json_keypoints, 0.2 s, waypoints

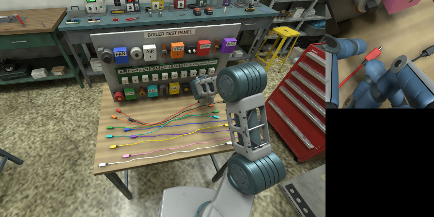R 702 1 35, 59 -28 -76, -66 -71 -25, 7, tips 0 -39 157, -24 0 98, 0 -13 136, -3 0 151. Base. Head 9 50. Camera 16 175 697, 64 10 -76, 15 -99 0
{"arm": {"points": [630.8, 34.7, 126.1, 710.5, 10.3, 38.8, 693.0, -8.5, 32.1], "thumb": [0.0, -38.5, 157.4], "index": [-23.5, 0.0, 98.3], "middle": [0.0, -13.0, 135.7], "ring": [-2.9, 0.0, 151.5]}, "base": [0.0, 0.0, 0.000], "head": [0.155, 0.864]}

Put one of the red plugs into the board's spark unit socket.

{"arm": {"points": [634.1, 31.2, 113.1, 714.4, 7.0, 26.1, 695.7, -13.0, 19.0], "thumb": [0.0, -39.6, 157.8], "index": [-23.4, 0.0, 98.3], "middle": [0.0, -11.5, 137.6], "ring": [1.7, 0.0, 148.6]}, "base": [0.1, 0.0, 0.000], "head": [0.142, 0.859]}
